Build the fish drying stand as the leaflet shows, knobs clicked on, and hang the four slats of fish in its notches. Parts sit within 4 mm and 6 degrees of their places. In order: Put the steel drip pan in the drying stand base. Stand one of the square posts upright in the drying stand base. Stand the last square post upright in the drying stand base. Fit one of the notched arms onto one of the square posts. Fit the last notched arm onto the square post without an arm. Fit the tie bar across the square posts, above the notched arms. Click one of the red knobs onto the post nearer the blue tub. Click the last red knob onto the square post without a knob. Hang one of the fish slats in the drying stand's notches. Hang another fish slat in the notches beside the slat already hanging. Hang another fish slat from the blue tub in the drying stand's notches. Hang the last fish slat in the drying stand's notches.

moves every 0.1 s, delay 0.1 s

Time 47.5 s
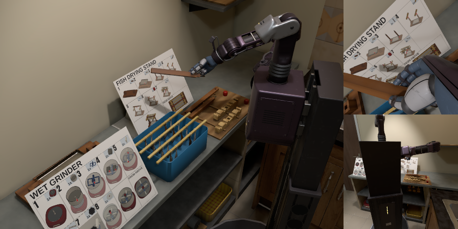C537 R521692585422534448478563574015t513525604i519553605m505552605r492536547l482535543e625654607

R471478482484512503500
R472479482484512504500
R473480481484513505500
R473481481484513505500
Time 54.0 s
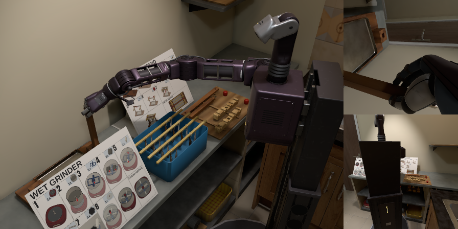C537 R423703527443571542441501419015t512525604i520553605m504553605r492536547l482535543e518673561

hold
hold
hold
hold
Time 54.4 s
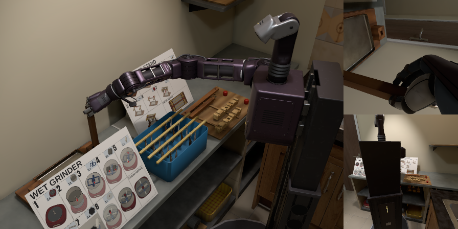C537 R424701526441567545441501420015t512525604i520553605m504553605r492536547l482535543e519673562

R500502500
R499506500
R499508500
R500508499
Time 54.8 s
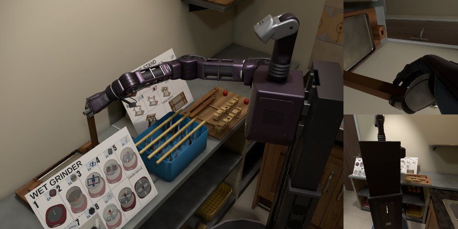C537 R424703526441567545441501420015t512525604i520553605m504553605r492536547l482535543e519674562

R502508499
R502507498i498492497
R502504499
hold
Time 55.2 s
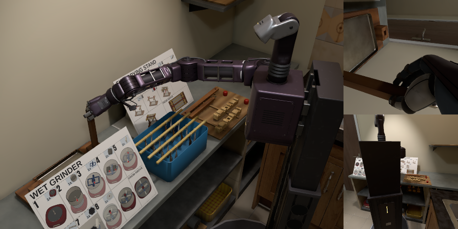C537 R424706526441567545441501420015t512525604i520553605m504553605r492536547l482535543e519676562

hold
hold
R501507498
R501514498
R502520498
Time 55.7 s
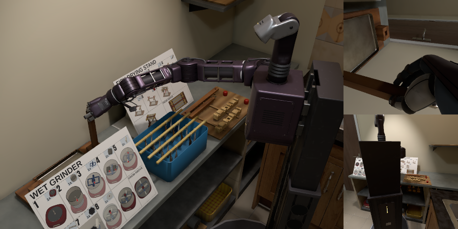C537 R424708526441567545441501420015t512525604i519553605m504553605r492536547l482535543e519677562

R502520499
R502518498
R501512499t501513496i500494498m500493497
R501507498t500504499i500498499m500498499
